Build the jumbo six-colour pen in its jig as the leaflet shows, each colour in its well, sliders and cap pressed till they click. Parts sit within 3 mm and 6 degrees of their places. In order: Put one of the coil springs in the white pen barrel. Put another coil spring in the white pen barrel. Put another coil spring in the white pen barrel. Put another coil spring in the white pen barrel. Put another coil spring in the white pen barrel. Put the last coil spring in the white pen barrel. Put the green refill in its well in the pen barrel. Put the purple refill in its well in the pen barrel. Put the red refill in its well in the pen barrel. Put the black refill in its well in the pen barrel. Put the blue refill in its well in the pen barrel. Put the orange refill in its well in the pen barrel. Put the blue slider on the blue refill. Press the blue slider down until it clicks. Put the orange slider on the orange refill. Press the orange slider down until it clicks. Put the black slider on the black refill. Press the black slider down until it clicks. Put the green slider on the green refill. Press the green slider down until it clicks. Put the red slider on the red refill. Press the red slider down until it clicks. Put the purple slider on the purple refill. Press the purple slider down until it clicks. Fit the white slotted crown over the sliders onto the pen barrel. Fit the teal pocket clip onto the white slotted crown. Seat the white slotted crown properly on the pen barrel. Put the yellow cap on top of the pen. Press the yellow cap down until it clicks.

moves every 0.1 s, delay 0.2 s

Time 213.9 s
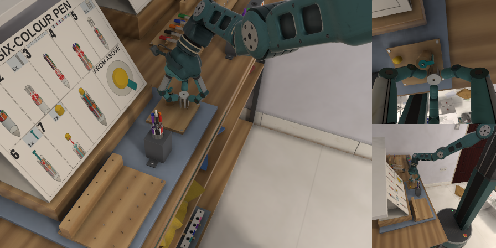C547 R499681439501600500590500544033t500475637i521512637m479512637e538597392

Rt500504500
Rt500504500i495497500m505497500
Rt500499499i499499499m501499499
Rt500501498i497498497m504498497
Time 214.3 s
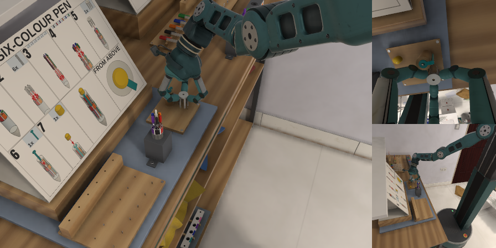C547 R499682439501600500590500544025t500478637i517510637m483510637e538597392

Rt500502498i495497496m505497496
Ri496498497
Rt500503499i496497498
hold
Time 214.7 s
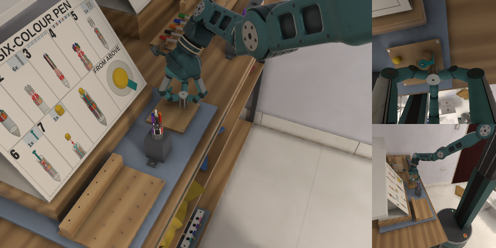C547 R499682439501600500590500544023t500478636i516509636m484509636e538597391

R500499500
R500496500
R499492499
R499489495500501500500
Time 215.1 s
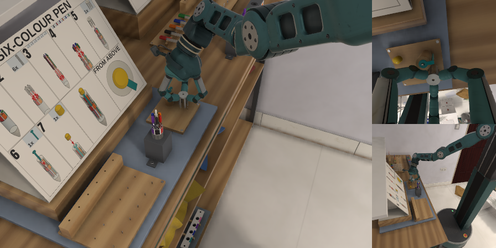C547 R499681439501600500590500544023t500479636i516509636m484509636e538598391

R498487489500502500500
R496482480500504500500
R495476472500505500500
R494473465500505500500
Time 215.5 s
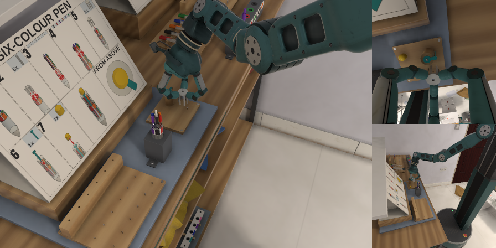C547 R498676436500600500591500542023t500479636i516509636m484509636e541606383

R493470459500506500500
R493469457499506500500
R492469457499506500500
R491469457499506500500
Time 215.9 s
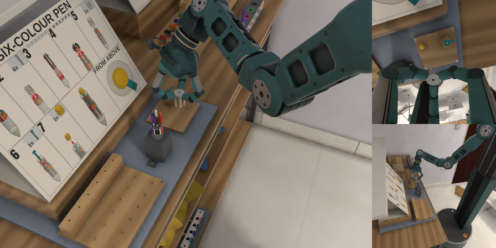C547 R496664420500600500594500535023t500479636i516509636m484509636e544617367

R491469457499507500500
R488472461500506500500
R484476466500506500500
R484483477499505500500
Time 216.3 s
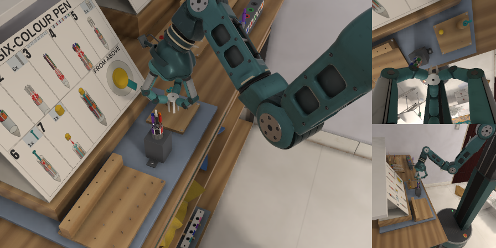C547 R493651402500600500597500525023t500479636i516509636m484509636e545621357

R487490488499503500500
R492496496
hold
hold
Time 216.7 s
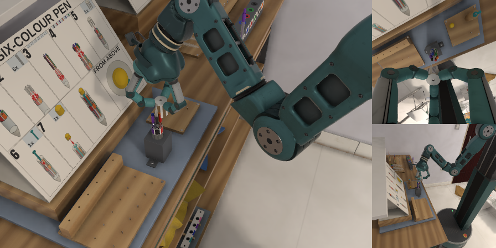C547 R487644393500600500598500520023t500479636i516509636m484509636e542621355

R500500500
hold
hold
R500500500i497496498m503497498
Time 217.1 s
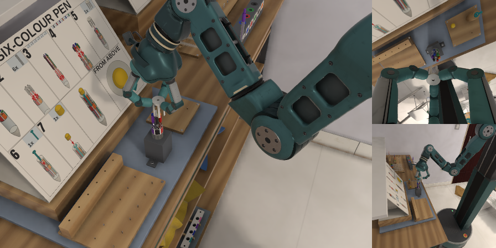C547 R486644393500600500598500520023t500479636i516509636m484509636e542621355

Ri497496498m503497498
Ri497496498m503497498
Ri497496498m503497498
Ri497496498m503497498
R499500501500504500500t500503498i497496498m503497498
R499500503500508500500i497496498m503497498
R499500504500512500500i497496498m503496498
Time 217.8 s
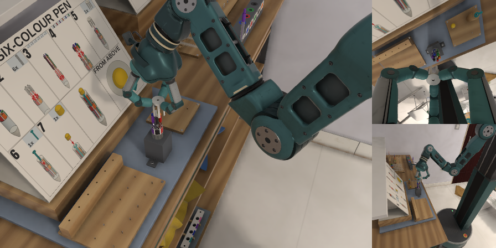C547 R486644393500600500598500519023t500479636i516509636m484509636e542621355

R498500505499516500500t500503499i496496498m503496498
R497501506499517500500i496496498m503496498
R497501507500517501500i496496498m503496498
R498500506500518501500i497496497m503496498
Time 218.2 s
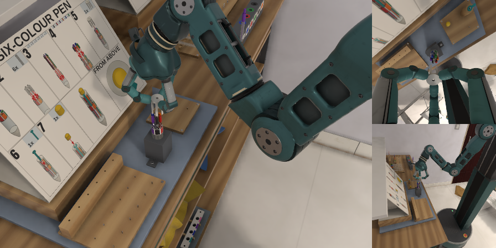C547 R485644395500600498600500496022t500479636i516509637m484509636e542621355

R498500506500517500500i497496497m503496498
R498504504500513500500i497496497m503496498
R498508503500509500500i497496498m503496498
R500510501i497496498m504496498
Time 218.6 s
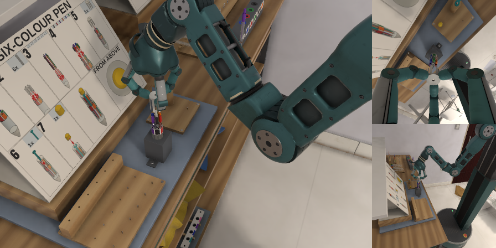C547 R484645398499600498597500475022t500479636i516509636m484509637e542621354

R500510500i497496498m504496498
R500507500i497496497m504496497
Ri497496497m503496497
R500501500500501500500i497496497m503496497
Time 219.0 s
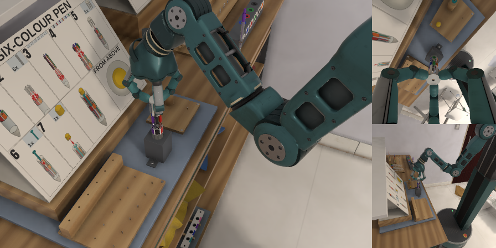C547 R484649398499600498595500469022t500479636i516509636m484509637e543622353

Ri497496498m503496498
Ri497496498m503496498
Ri497496498m503496498
Ri497496498m503496498
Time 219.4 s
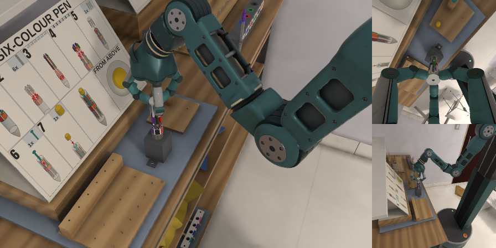C547 R484649398499600498595500468022t500479636i516509636m484509637e543622352

Ri497496498m503496498
Ri497496498m503496498
R500500500500499500500i497496498m503496498
R500502500500498500500i497496498m503496498
R500503501i497496498m503496498
R500504500i497496497m503496497
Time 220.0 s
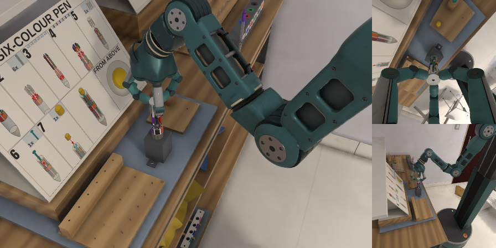C547 R484650398499600498595500470023t500479636i516509636m484509637e543622352

Ri497496497m504496497
Ri497496497m504496497
Ri497496498m503496497
Ri497496498m503496497
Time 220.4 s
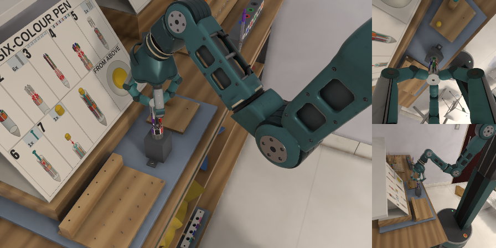C547 R484651398499600498595500470022t500479636i516509636m484509636e544622352

Ri497496498m503496497
R500504500i497496498m503496498
R500509500i497496498m503496498
R500510500i497496498m503496498
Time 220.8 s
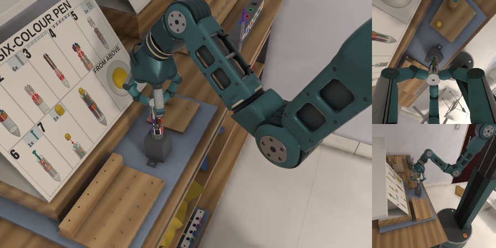C547 R484651398499600498595500470022t500479636i516509636m484509636e544622352

R500509500i497496498m503496498
R500508500i497496498m503496498
R500506500i497496498m503496498
R501503500i497496498m503496498
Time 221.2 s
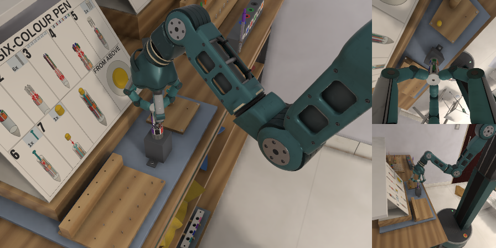C547 R484655398499600498595500470023t500479636i516509636m484509636e545622351

R500501500i497496498m503496498
Ri497496498m503496498
R500500500i497496498m503496498
Ri497496498m503496498
Rt500503498i497496498m503496498
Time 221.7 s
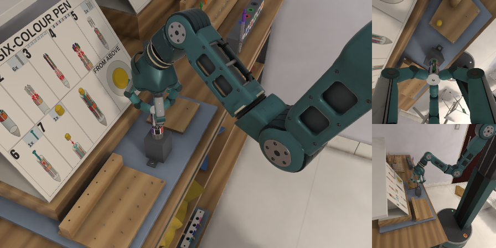C547 R484656398499600498595500470023t500479636i516509636m484509636e545623351

R500501500i497496498m503496498
R500503500i497496498m503496498
R500506500i497496498m503496498
R500506500i497496498m503496498
R500505500i497496498m503496498
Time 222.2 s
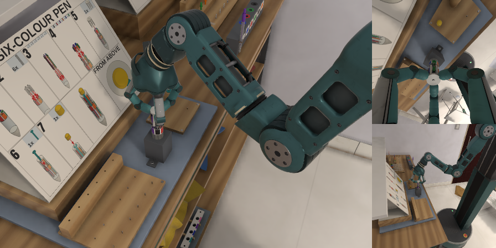C547 R484657398499600498595500470023t500479636i516509636m484509636e545623350

Ri497496498m503496498
R500501500i497496498m503496498
Ri497496498m503496498
Ri497496498m503496498
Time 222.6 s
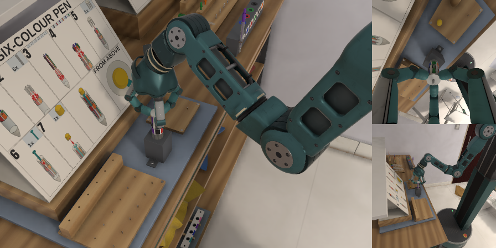C547 R484659398499600498595500470023t500479636i516509636m484509637e546623350

Rt500502500i498497499m502497499
Rt500501500i500499500m500499500
Rt500499500i501500500m499500500
Rt500498500i501501500m499501500
Rt500497499i502501499m498501499
Rt500497499i502501499m498501499
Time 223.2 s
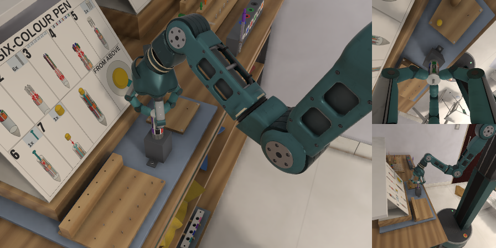C547 R484659398499600498595500470024t500479636i517510637m483510637e546623350

Ri503502500m497502500
Rt500499500i503502500m497502500
Rt500500501
hold
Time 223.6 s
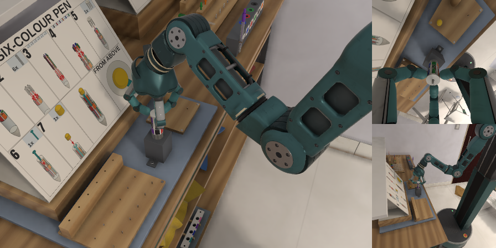C547 R484659398499600498595500470030t500475635i520511636m480511636e546623350

R500498500
R500492500
R501488502501498501500t500505500i496498500m504498500
R505488508501491501500
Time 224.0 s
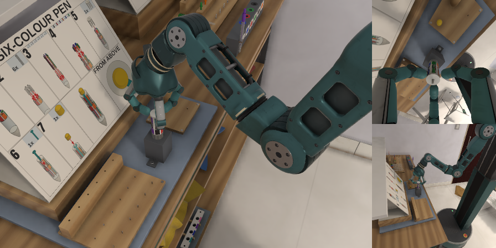C547 R484657398499600498595500470033t500475636i521512636m479512636e545623350

R508491513500485500500t500505500m504498500
R508493516500482499500t500504500i496498500m504498500
R505495518500482500500t500499500i499499500m501499500
R503495519500482500500t500501499i496498498m504498498
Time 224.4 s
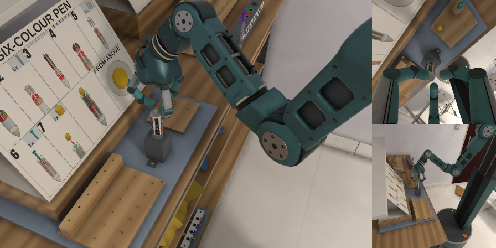C547 R487653403499600499599501489023t500481636i517510636m483510636e544621355

R502496519500482500500t500501500i498499500m501499500
R501496520500481500500t500502500i498499499m503498499
R501497520500482500500t500500501i500500501m500500501
R500497520500482500500t500501500i499499500m501499500
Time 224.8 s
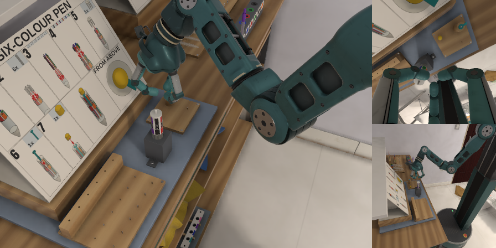C547 R488652411499600499599501516018t500482636i515509636m485509636e541617364

R500497520500482500500i500500501m499500501
R500496520501482500500t500501500
R501497521501482500500
R500497521500482499500
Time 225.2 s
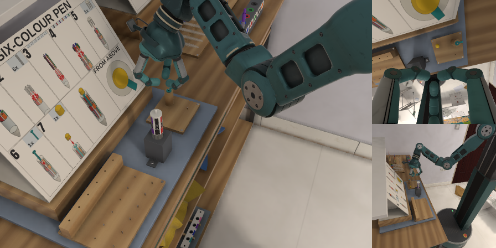C547 R488650419500600499592501539017t500483636i514508636m486508636e538613372

R500497521500482499500
R500497520501482500500
R500497520501482500500
R501496520500482500500
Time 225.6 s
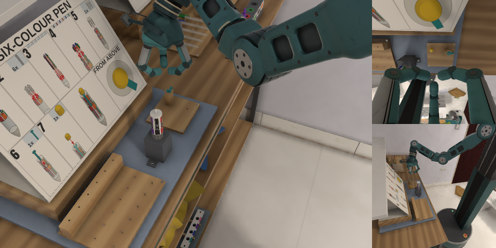C547 R487649428500600499578500562018t500483636i515508636m485508637e534604382

R501495519500482500500
R502495518501482500500
R502495516501482500500
R503495512500485500500
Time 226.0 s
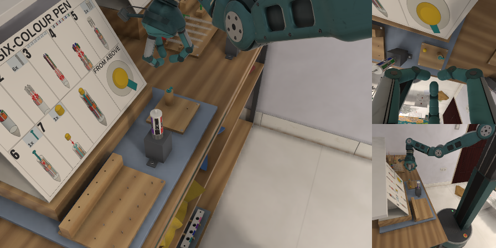C547 R488647437500600500556500583018t500483636i515508636m485508637e529589394

R502496507500490500500
R501498503
R500500500500499500500
R500500500
